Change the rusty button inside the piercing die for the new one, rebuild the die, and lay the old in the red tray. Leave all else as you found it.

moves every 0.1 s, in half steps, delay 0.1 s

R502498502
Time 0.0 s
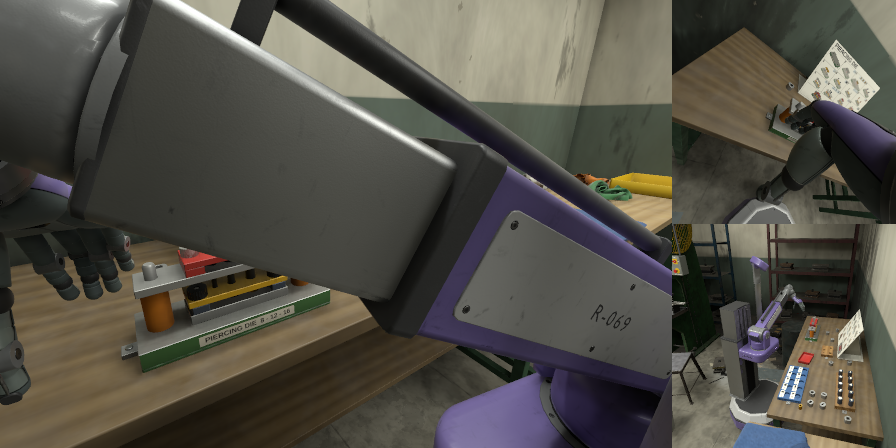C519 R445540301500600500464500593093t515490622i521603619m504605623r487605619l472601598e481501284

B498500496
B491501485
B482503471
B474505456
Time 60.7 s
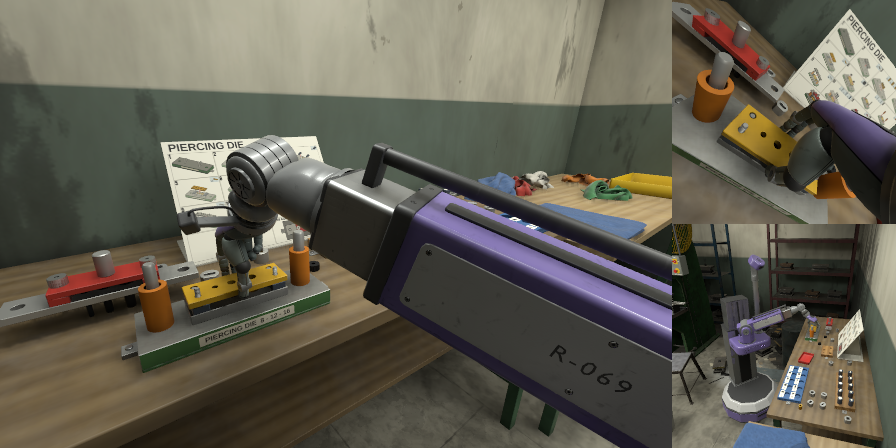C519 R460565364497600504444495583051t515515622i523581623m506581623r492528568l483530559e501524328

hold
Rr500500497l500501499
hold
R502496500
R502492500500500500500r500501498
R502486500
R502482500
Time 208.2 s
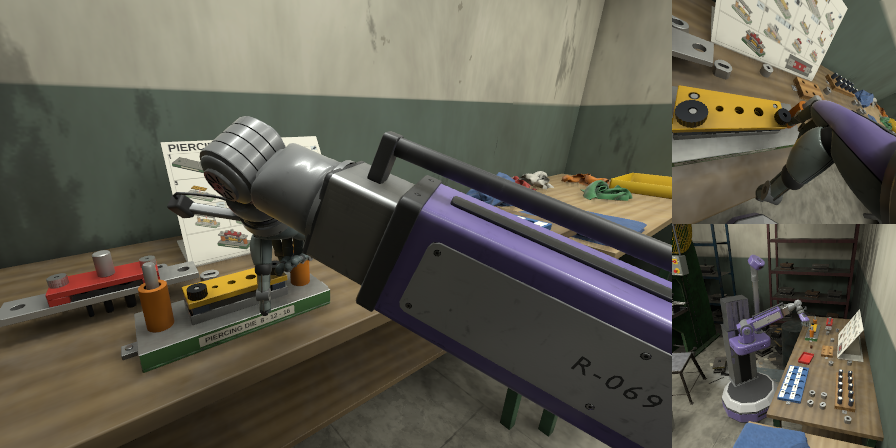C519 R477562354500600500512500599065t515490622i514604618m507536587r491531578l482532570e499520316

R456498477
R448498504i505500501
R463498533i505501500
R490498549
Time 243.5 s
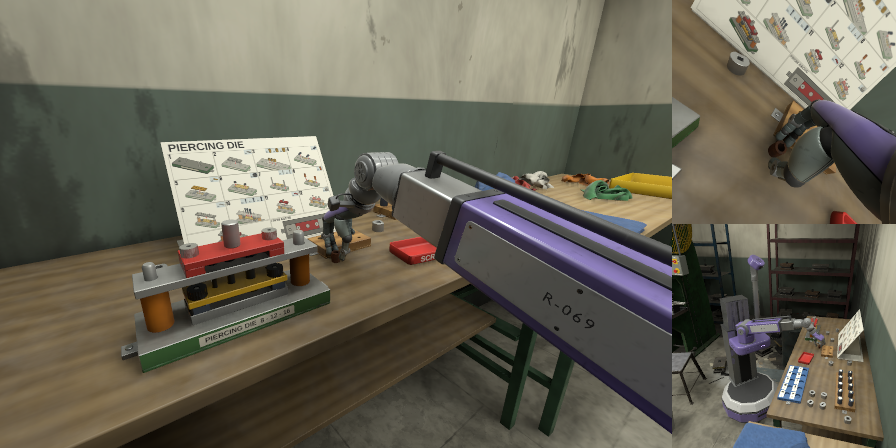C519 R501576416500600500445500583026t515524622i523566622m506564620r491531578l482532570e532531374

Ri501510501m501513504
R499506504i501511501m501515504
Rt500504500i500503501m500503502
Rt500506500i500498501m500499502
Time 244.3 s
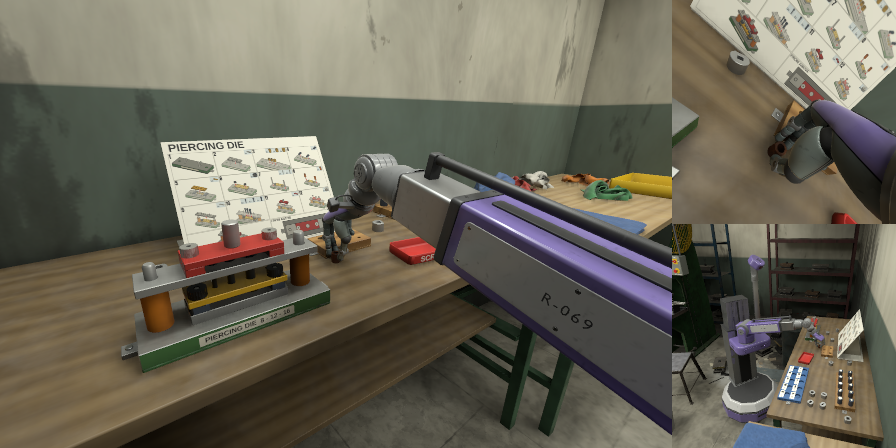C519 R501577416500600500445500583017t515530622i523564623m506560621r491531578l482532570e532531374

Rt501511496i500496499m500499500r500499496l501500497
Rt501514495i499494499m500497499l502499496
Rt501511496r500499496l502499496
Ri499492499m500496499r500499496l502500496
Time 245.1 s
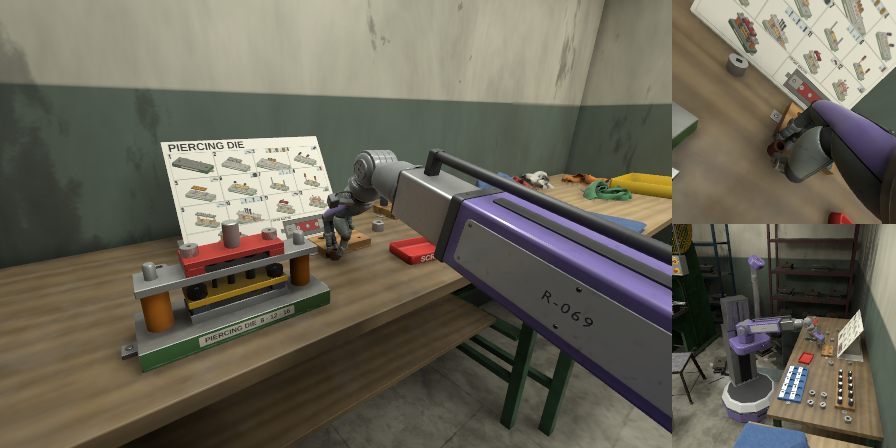C519 R501572417500600500445500583012t515533621i524562623m506558621r492529571l484530560e532528374

R549432508t501507498r500499496l500500498
R583454515r500500496
R607480518t501506498i499496499r500500496l500501499
R616494520t502505498m500499500
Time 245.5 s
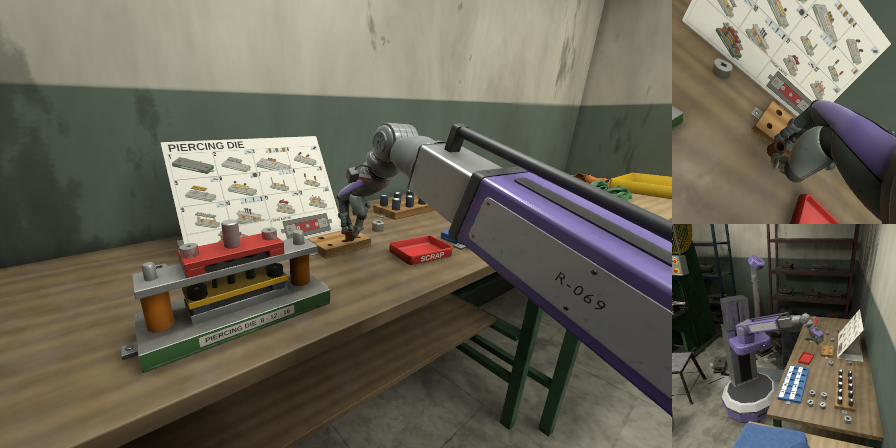C519 R515563419500600500445500583013t515532622i524562623m506558621r492528567l483530558e544520376

R616500520t502503499i499497499m500501500r500501498l501501501
R618504520t501502499i500498499r500501500l501500503
R617504518r500501502l500500505
R613502519t501505499i500496499m500499500
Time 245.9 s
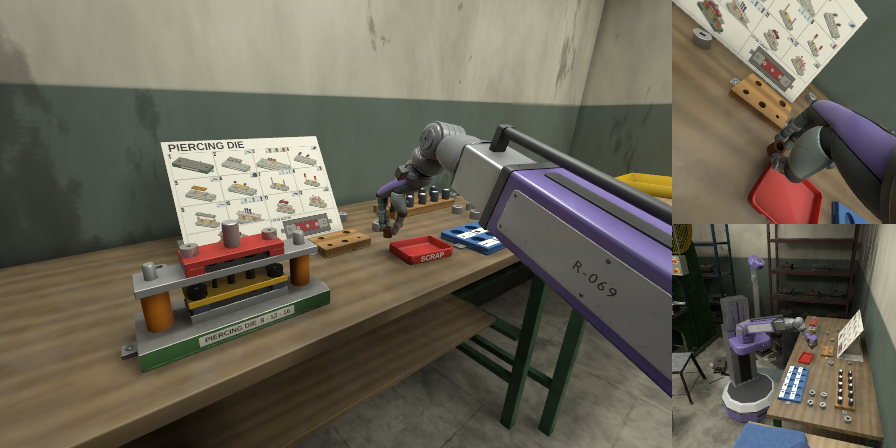C519 R538564423500600500445500583014t515532621i524563623m506559621r492529568l483531559e563521379

R597504516t501510497i499493499m500497499r500500499l500500502
R571512510t502513496i498492498m500496498r500500496l501500499
R542512504i498491498m500496498l501500498
R520506502t502510497m500497499r500500496l501500498
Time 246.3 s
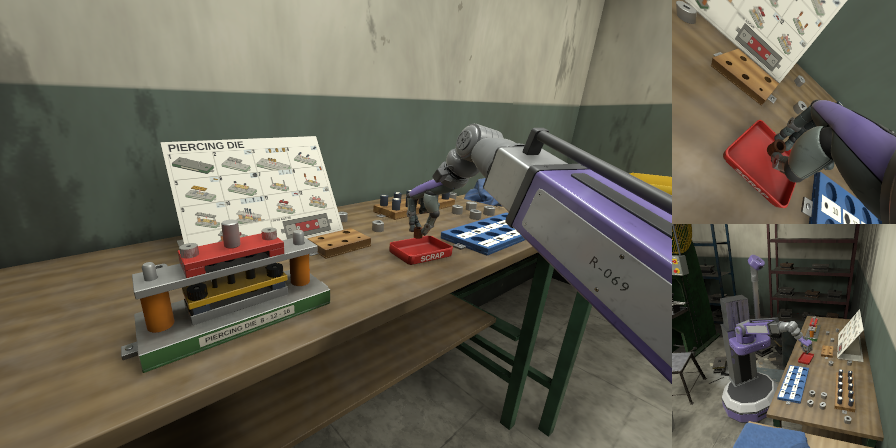C519 R553566425500600500445500583012t515533621i523563623m506558621r492529567l483531559e575523380

Rt501507498i499493498m500499500r500500496l501500498
hold
Rt501506498i499495499
R502500500t501505499i499494499m500499500r499500499l500500501
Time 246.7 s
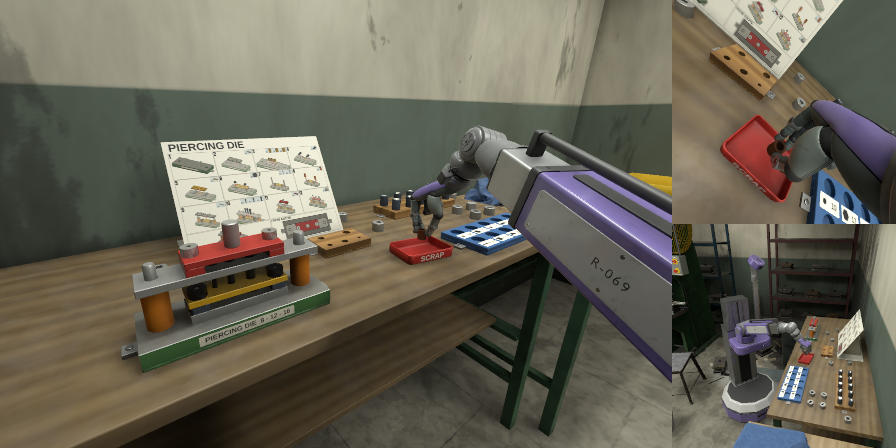C519 R553566426500600500445500583013t515533621i523563623m506558621r493529564l483531557e575523381

R503514505l500500502
R504530509t501504499i500495499m500500501r499500500l501500503
R505540507t501504499i500497499m500501500r500500501l501501504
R504538503t501504499m500501500r500500503l501501504
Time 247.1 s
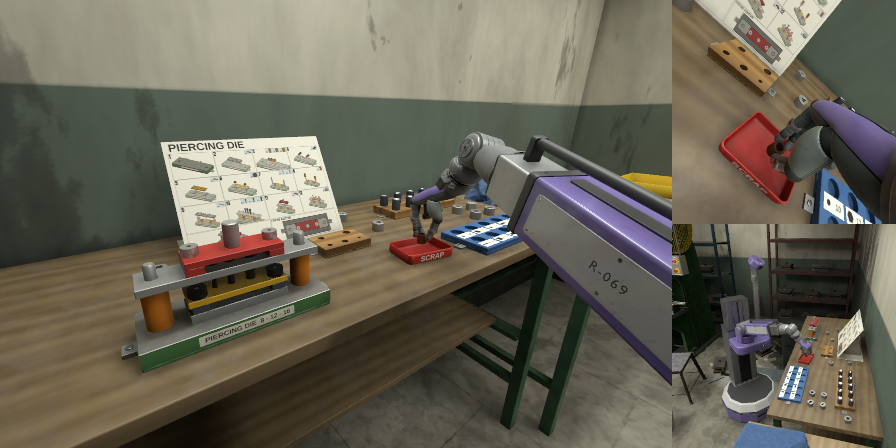C519 R554571427500600500445500583014t515532622i524562623m506558622r492529566l483531558e576527382

R502530498l501501504
R502520498t501503499i499498499m500501500r499501502l500500504
R502510498t501502499r499501502l500500504
Ri500499500r500501503l500500504
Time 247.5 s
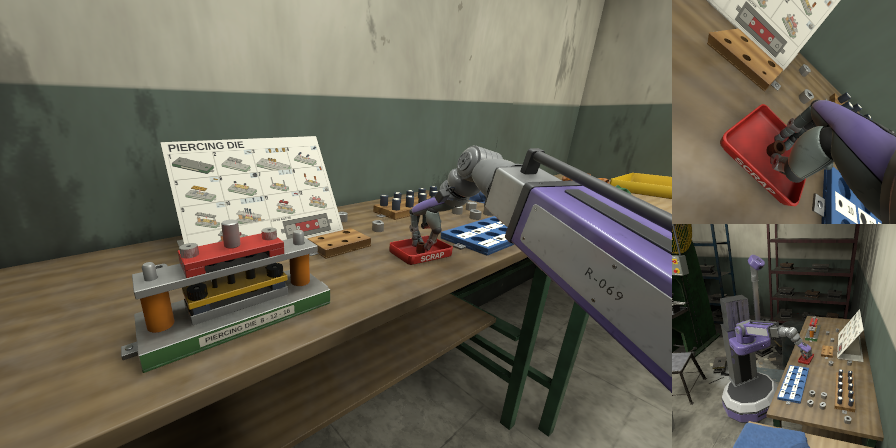C519 R554576427500600500445500583015t515531622i523562623m506560622r492530570l482531562e576531382

Rl501501504
Rt501505499i500497500m500499500
Rt501508498i499496499m500498499r500499497l501500499
Rt501504499i500498500m500499500r500499498l500500499
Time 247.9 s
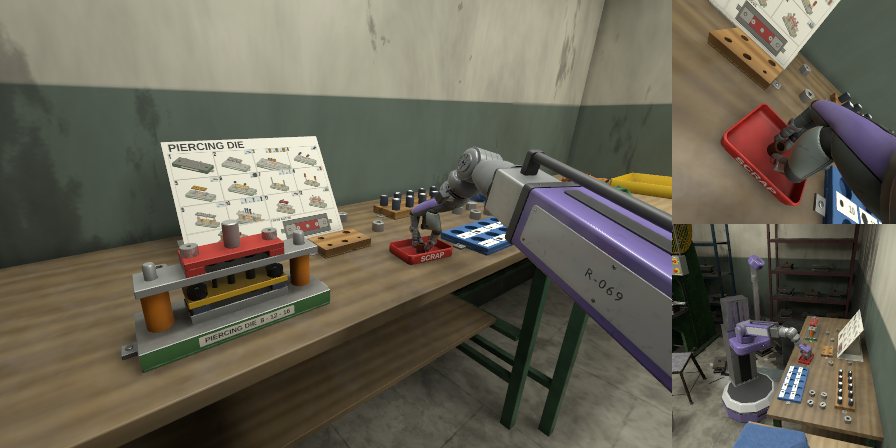C519 R554576427500600500445500583014t515532622i524563623m506559622r492530573l483531565e576531382

Rt500499500i500499500m500501500r500500499
Rt500498500i500501500r500501501l500500501
Rt500498500m500502500
Rt500498500i500501500m500502500
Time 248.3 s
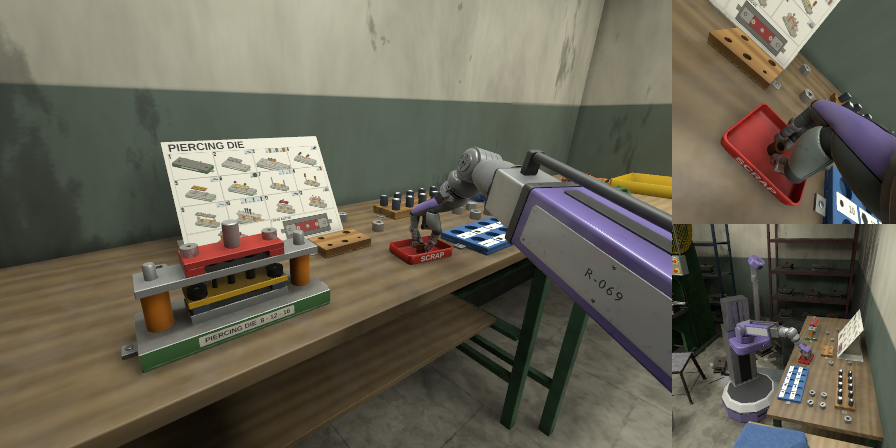C519 R554576427500600500445500583017t515530622i524564623m506561622r492531573l482531564e576531382

Ri500502500m500502500
Rt500495500i500506500m500506500r500500501l500500502
Rt500496500m500507501r499500502
Rm500506501r499500503l500500504
hold
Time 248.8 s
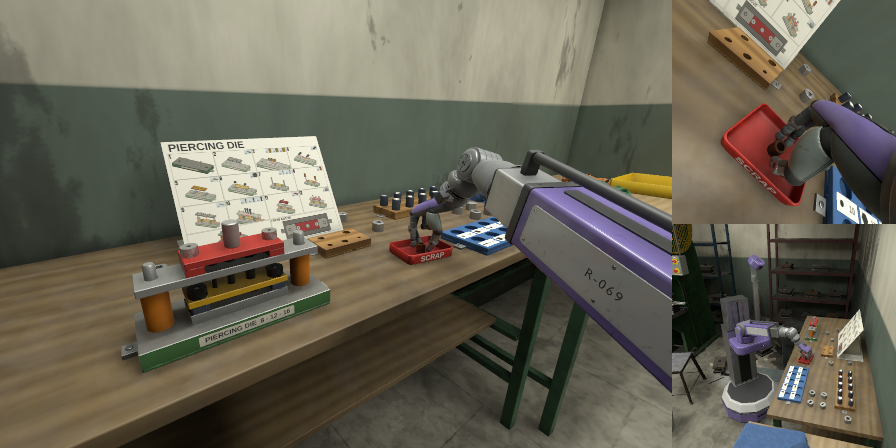C519 R554576427500600500445500583027t515526622i524569623m506567622r492531574l482531566e576531382

R500488498r500501502l500501502
R500470498m500501500r500500502l500501502
R502452498r500500501l500501502
R502438498l500501502
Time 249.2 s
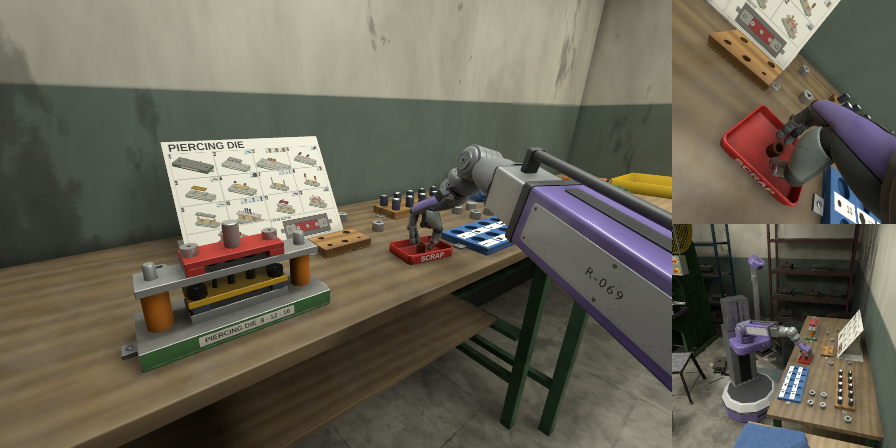C519 R554573427500600500445500583029t515525622i524570623m506569623r491531578l482532569e576527382

R502426498
R500418498
R500414498
R500414498
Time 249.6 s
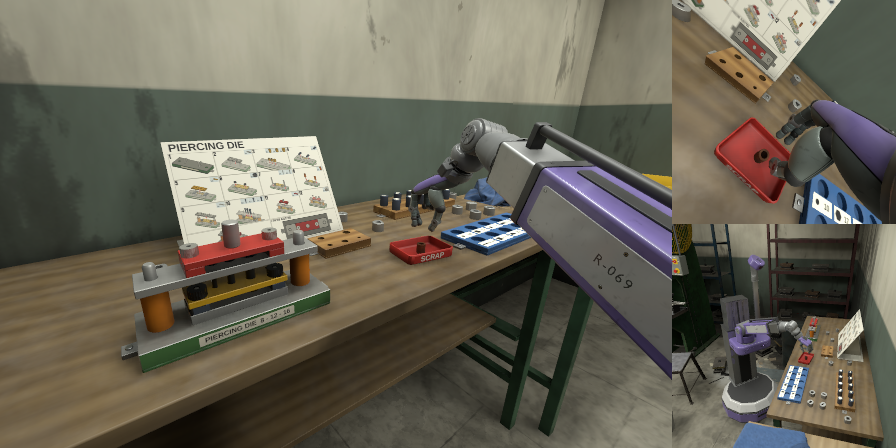C519 R554559427500600500445500583029t515525622i524570623m506569623r491531578l482532570e575515382

R502424498
R502438498
R502458498
hold
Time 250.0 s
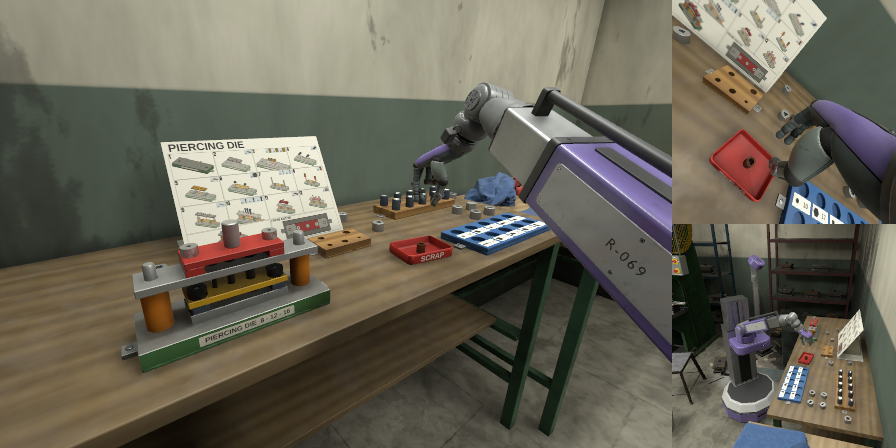C519 R554545427500600500445500583029t515525622i524570623m506569623r491531578l482532570e575504383

R502494500
hold
hold
hold
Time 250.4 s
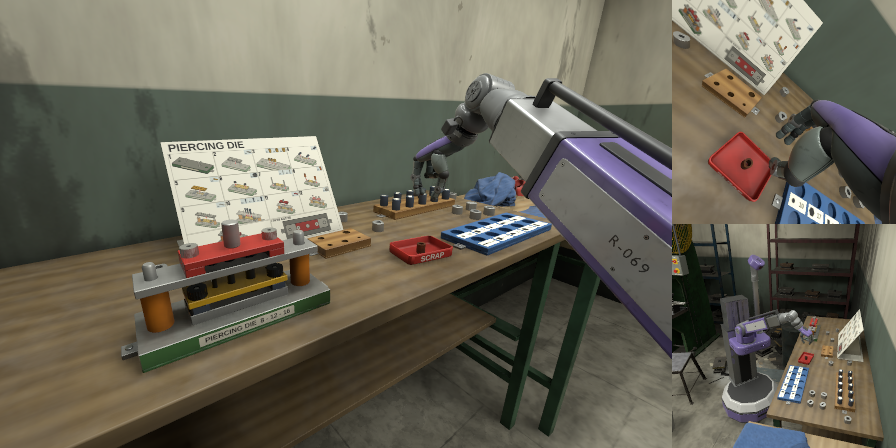C519 R554543427500600500445500583029t515525622i524570623m506569623r491531578l482532570e575504383

hold
hold
hold
hold
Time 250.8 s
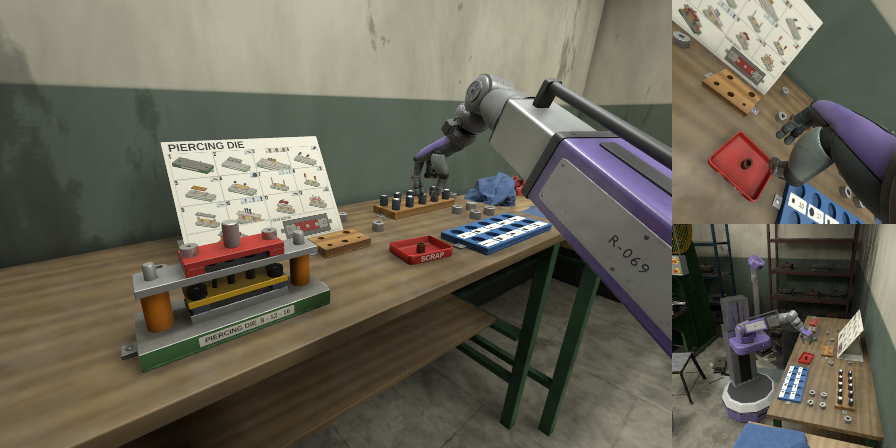C519 R554544427500600500445500583029t515525622i524570623m506569623r491531578l482532570e575504383

hold
hold
hold
hold
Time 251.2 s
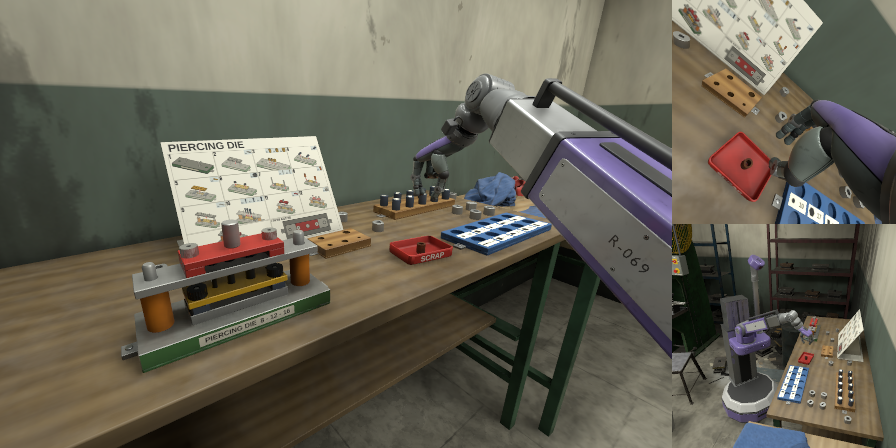C519 R554544427500600500445500583029t515525622i524570623m506569623r491531578l482532570e575504383

done
